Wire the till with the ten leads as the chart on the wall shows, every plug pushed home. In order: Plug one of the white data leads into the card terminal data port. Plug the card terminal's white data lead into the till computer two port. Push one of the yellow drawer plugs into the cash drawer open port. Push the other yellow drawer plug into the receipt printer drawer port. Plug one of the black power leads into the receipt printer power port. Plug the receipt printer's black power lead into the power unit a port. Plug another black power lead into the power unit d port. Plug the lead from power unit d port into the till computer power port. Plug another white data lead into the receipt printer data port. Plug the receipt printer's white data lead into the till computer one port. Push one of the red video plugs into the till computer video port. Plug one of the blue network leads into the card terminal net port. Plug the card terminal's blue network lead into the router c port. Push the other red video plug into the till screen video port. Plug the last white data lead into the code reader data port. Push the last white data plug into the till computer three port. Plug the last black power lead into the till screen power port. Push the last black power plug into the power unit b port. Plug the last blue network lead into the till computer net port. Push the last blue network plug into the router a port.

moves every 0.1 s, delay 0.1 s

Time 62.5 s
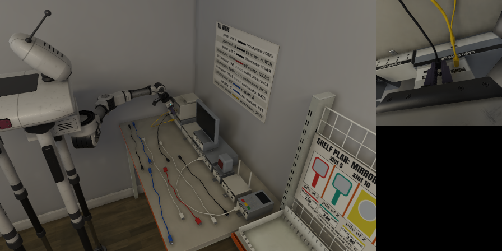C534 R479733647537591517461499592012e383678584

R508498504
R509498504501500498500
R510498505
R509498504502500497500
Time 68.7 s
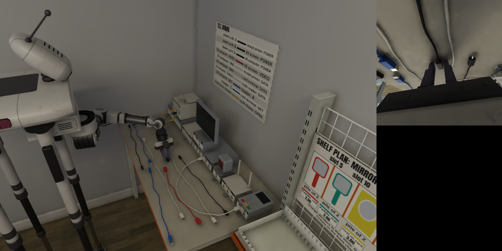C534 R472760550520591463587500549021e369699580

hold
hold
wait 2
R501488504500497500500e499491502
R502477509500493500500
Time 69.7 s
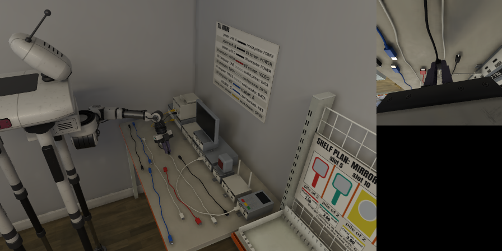C534 R473749559529591469574500567012e365693580

R498497538500479500500e486496498
R497499538500479500500e487496498
R496501537500480500500e487500497
R496501538500480500500e490498498
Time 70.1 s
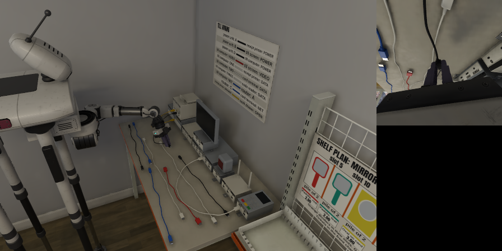C534 R472748574536591478552500586012e359692579

R496502538500480500500e491498498
R496502538501480500500
R496501538501480500500
R495501538500479500500
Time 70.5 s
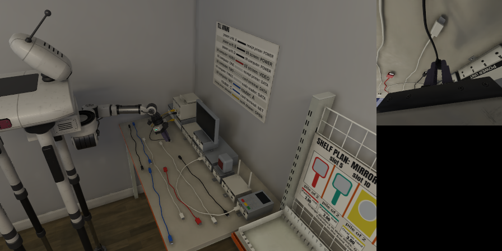C534 R471748589541591489526500597012e357691579

R495501539500479500500e498497500
R497502538500480500500e501496501
R501503538501480500500e505497502
R506505536500479500500e511500503
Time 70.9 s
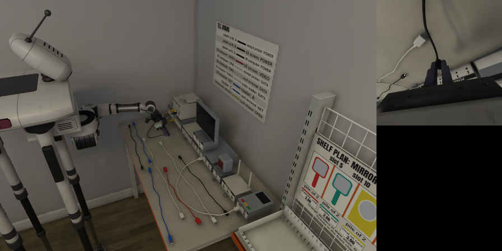C534 R470749605542591501497500600012e357690579

R513507532500480500500e519500505
R520509526500480500500
R524510519501482500500
R524510514501484500500
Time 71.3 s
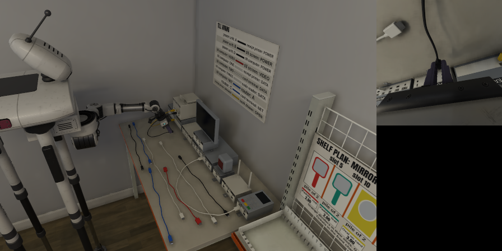C534 R477753616540591512470500595012e366691581

R520508510501489500500
R516506508500494500500
R512503506
R508501504
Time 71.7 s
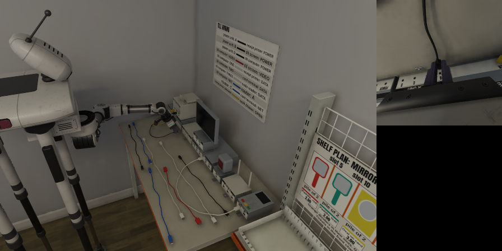C534 R484755619539591517460500592012e374692582

R504500501
R501500500
hold
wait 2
R504500498
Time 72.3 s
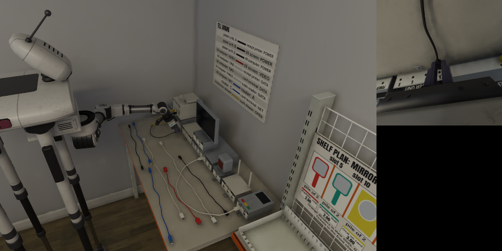C534 R485755620539591517460500592012e375693582

R508500496
R510500497500499500500e509496501
R508500501
R506500502
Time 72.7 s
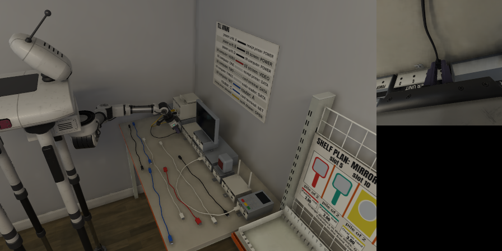C534 R488755619539591517460500592012e378692582

R505500502
R506500502
R506500503
R507499503
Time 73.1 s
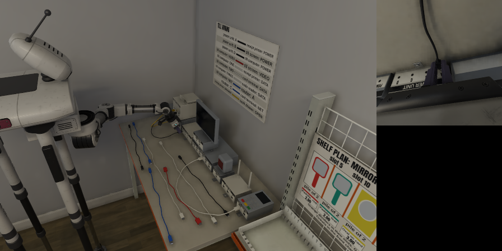C534 R490755620538591517460500591012e381692582

R509499504501500499500
R510499504501500498500
R511499505502500497500
hold
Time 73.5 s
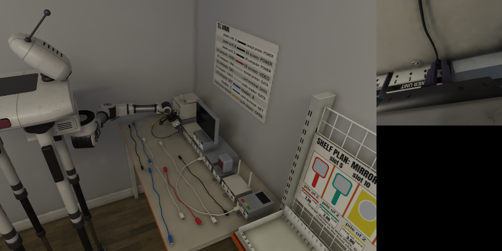C534 R491755620538591516460500592012e383692582

R509499504
R508499504501500497500
hold
hold
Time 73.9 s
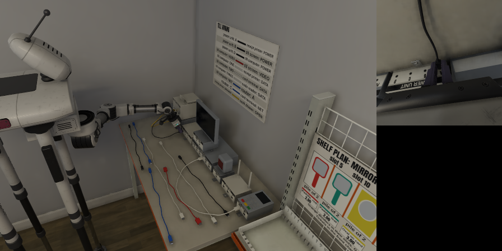C534 R491755620538591516460500592012e383692582

R504499502
R501499500502500497510
R500499499
hold
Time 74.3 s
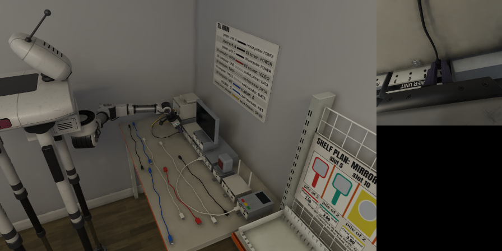C534 R491755620539590517460500592012e382693582

hold
hold
hold
hold
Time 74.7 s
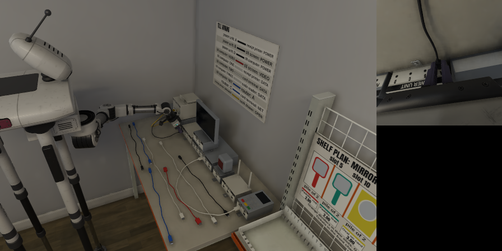C534 R492755620540590518460500592021e381693582

hold
hold
hold
R494489497500499500500
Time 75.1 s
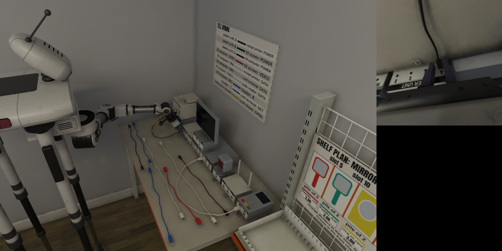C534 R491755620540590518460500592022e381693582

R488478492500497500500e484487502
R482474487500490500500e479484502
R481480482499484501500e481486501
R485486478499480501500e488488501
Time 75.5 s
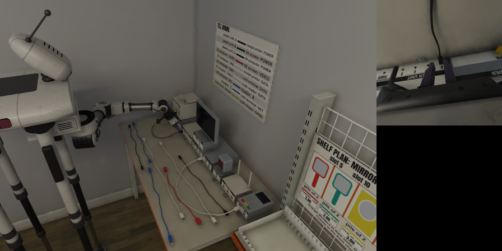C534 R485747616538590522449500586022e374688582

R489488475500479500500
R495492472500479500500
R500496470500479500530
R505500469499479501500
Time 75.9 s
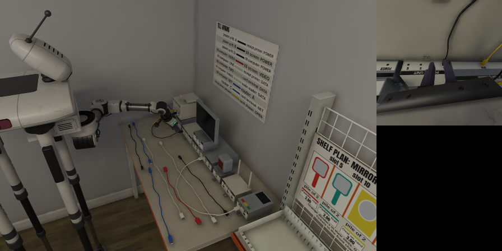C534 R482743605530590532426500568022e374685583

R506502469499479501500e524501501
R508501469499479500500e525499501
R508501469500479500500
R507502469500479500500
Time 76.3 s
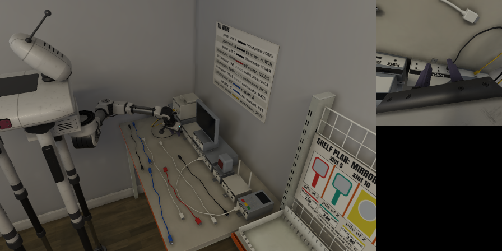C534 R485743592519590539410500543052e383686583

R507502469500479500500
R507502468499479500500
R508501468499479500500e535506494
R507501468499479500500e534505493
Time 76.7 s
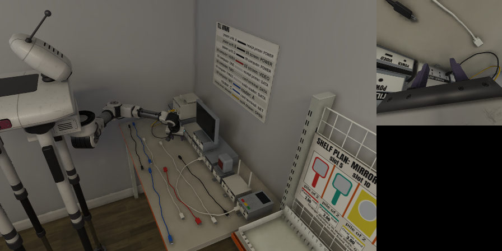C534 R488744580507590542401500515052e396689582

R507502468500479500500e534498493
R507503468500479500500e535488493
R507502469500479500500e536480492
R507504468499479500500e534478491
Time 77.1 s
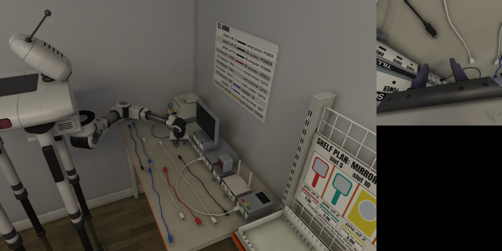C534 R490745567494590542401500486052e410685579

R507506469499479500500e533481489
R506509472500480500500e531484488
R505510476500483500500e524497489
R504509482500487500500e517506491
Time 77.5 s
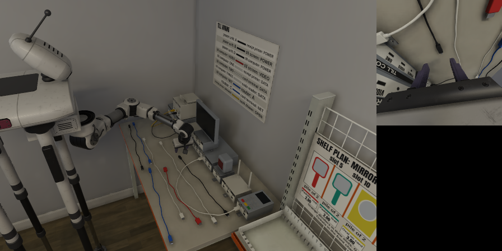C534 R493748555483590539408500460052e422680574

R503507487499491500500e510508494
R501504493
R500502497500498500500
R500500500
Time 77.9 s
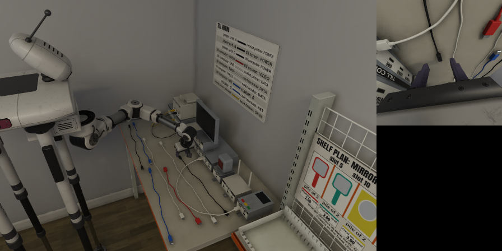C534 R493750552480591537412500452052e425682572

hold
hold
R498507504499500500470
R496514507499499500500
R495518508
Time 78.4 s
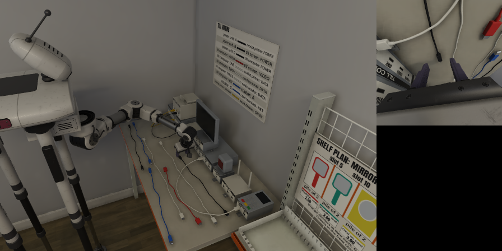C534 R493752553480591537412500452052e424684573

R496517508
R496514506
R497512505
R498508503e498501501
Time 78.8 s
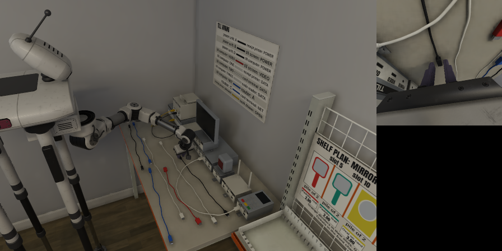C534 R491758555479591536413500451022e422687573

R499506502e498500501
Re500500500
R500501501
hold
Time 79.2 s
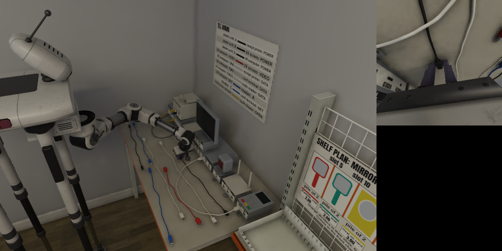C534 R491760556479591536413500451022e422687573

R500500500500500500478
hold
hold
hold
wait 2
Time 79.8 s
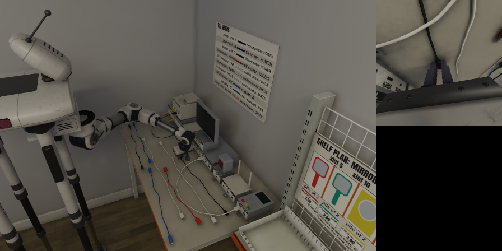C534 R491760556479591536413500451012e422687573

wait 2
R500490502500503500500
R501481504500507500500
R501477506500513500500
R501480507500517500500e491482506
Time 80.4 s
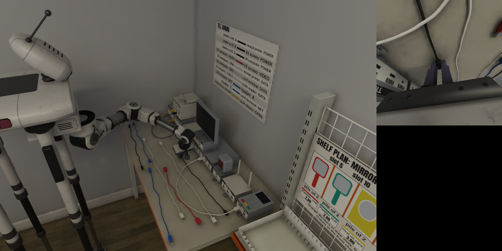C534 R491755557482591538410500457012e420683575

R501484510500520500500e488479507
R500487513500521500500e483484508
R498490516500521500500e479487509
R496494517500520499500e477488509
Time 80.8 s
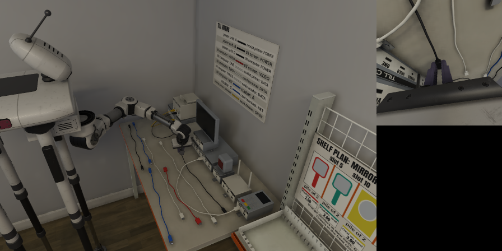C534 R491749562493591541401500483012e414676578

R495498518500520500500e475492509
R496498518500520500500e475494508
R495501518500520500500e474494507
R495502517500520500500e475494506
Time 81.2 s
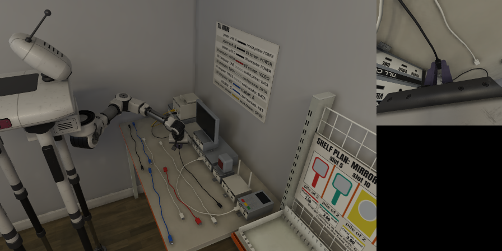C534 R490748569505591541401500511012e404673581

R495502517500521500500e472494506
R495499517500521499500e472493505
R494501517500520499500
R495502517500520500500
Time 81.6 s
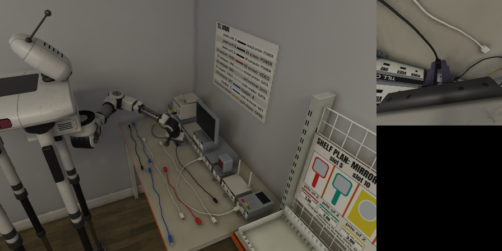C534 R487748576517591538408501539012e393671583

R497503517500521500500
R498503518500521500500
R500503517500520500500e481497501
R503505516500520500500e488496500
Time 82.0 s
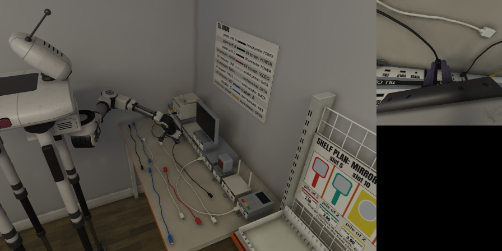C534 R486750583527591532423500564012e384671584

R507506514501521500500
R511508512500521500500
R515507508500520500500
R516509506500519500500
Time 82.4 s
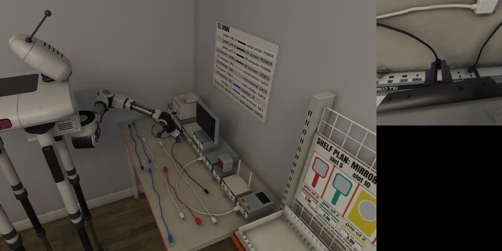C534 R490752588535591523444501583012e383672584

R516508505500515499500
R514506505500509499500
R511503504500504500500e510502501
R508502503e508500500
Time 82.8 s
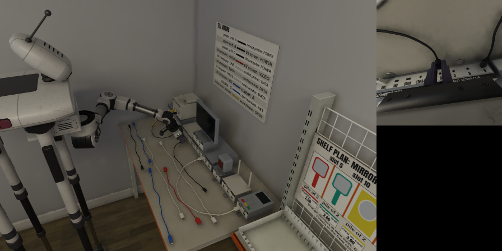C534 R496755590539591516460501592012e386674584

Re504500500
hold
R500500500
hold
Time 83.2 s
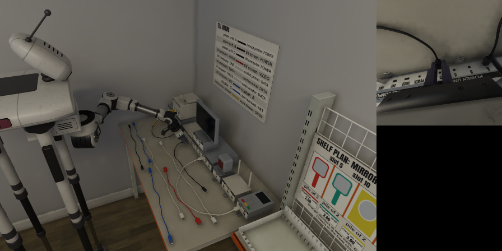C534 R497756590539591516461501592012e387674584

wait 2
R504500498
R508501497501500500500
R511501499
R511500502
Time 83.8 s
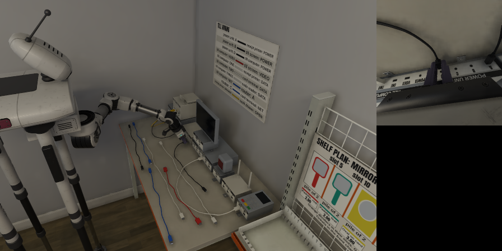C534 R500756590539591517461500592012e390675583

R509499503
R506500503
R505500503
R507500503
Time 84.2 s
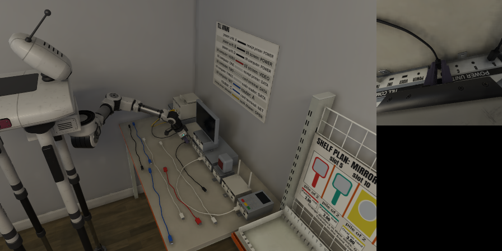C534 R502756591538591517460500592012e392676583

R508500503500500499500e506498500
R510500504501501498500
R512500505501501497500
R513500505
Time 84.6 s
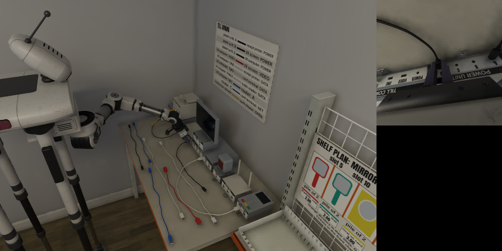C534 R504756592538591516461500592012e394675583

R511500504501500497500
hold
hold
R505500502
R501500500501500497510
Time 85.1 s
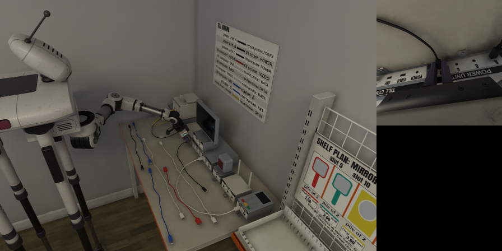C534 R504756592538591516461500592012e394676583

hold
R501500499
hold
hold
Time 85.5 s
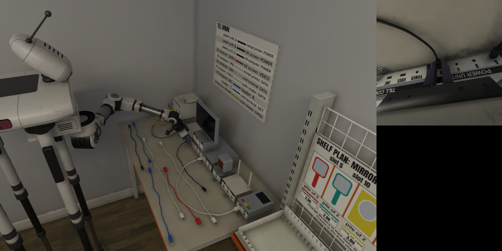C534 R504756591540590517461500592022e393676583

hold
hold
hold
hold
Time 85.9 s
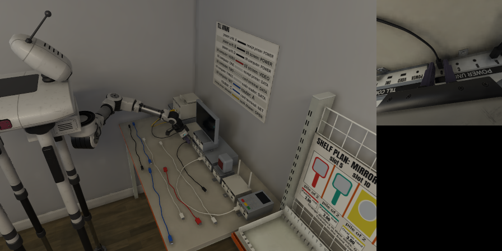C534 R504756591541590517461500592022e393676583

R494488496500501500500
R487477490500503500500
R480471479501509500500e477477501
R479475466500516500500
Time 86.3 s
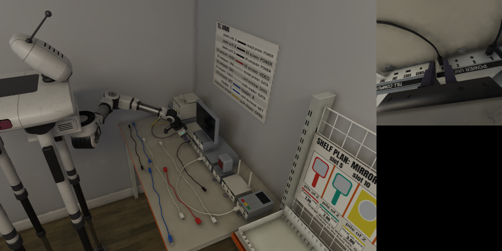C534 R500749587542590515466500594022e387671584

R489482455500520501500
R502490449499521501530e501494500
R512497446500521501500e514499500
R516500447500521500500e521501499
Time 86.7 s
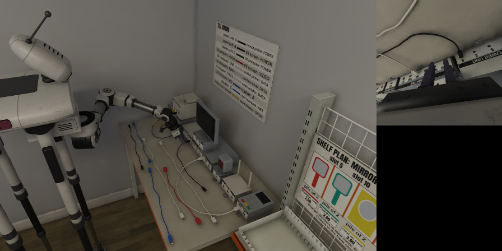C534 R498743568543590503493500600022e386667583

R518502447500521500500e526505498
R519501448499521500500e528504497
R518501447499520500500e529504496
R518501448500520500500e530504495
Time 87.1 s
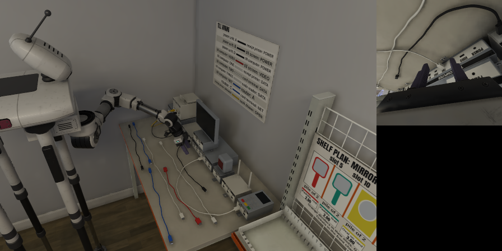C534 R505744547542590490522500598052e397669582

R518501448500521500500e533506493
R518501448500521501500e536507491
R517501448500521501500e535507490
R517501448500520500500e536509488
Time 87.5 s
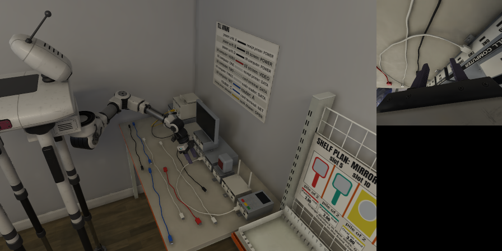C534 R512744526537590479549500587052e411671579

R516502449500520500500e536509486
R516502450500520500500e537508484
R514505455500518500500e534508483
R513507461500516500500
